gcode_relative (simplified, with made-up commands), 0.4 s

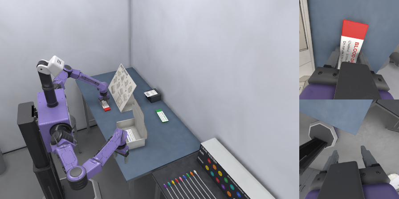R 385 -330 1001, 0 0 -100, 64 -77 0, 72. L 448 466 814, -1 0 -100, -99 -12 1, 56. Base. Camera 158 -1265 2222, 31 73 -61, 93 -36 4

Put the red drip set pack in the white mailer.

T2 G91 G1 X15.9 Y-40.2 Z83.1 A-0.1 B0.0 C-0.5 S54.1
